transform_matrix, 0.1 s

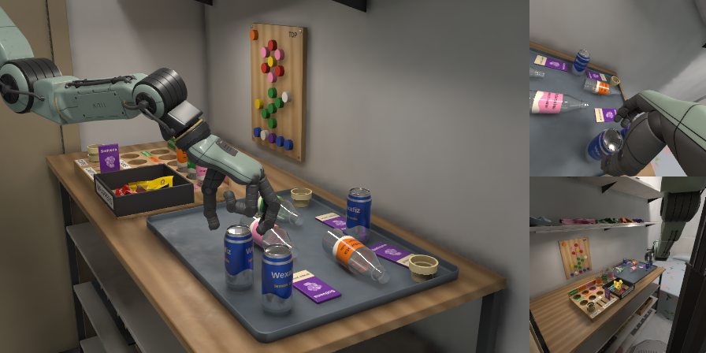R 24 -745 133, 0 0 -100, 27 -96 0, 68, tips 20 12 149, 30 99 150, 8 99 150, -13 48 80. Base. Camera -825 -1163 523, 87 38 -31, 40 -92 0
matrix: 0.963 0.270 0.002 0.024 0.270 -0.963 -0.001 -0.745 0.002 0.001 -1.000 0.133; gripper: 0.068; thumb: 0.020 0.012 0.149; index: 0.030 0.099 0.150; middle: 0.008 0.099 0.150; ring: -0.013 0.048 0.080
base: 0.000 0.000 0.000

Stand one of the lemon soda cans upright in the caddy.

matrix: 0.963 0.270 0.002 0.025 0.270 -0.963 -0.003 -0.745 0.001 0.003 -1.000 0.118; gripper: 0.059; thumb: 0.020 0.016 0.149; index: 0.030 0.095 0.150; middle: 0.008 0.094 0.150
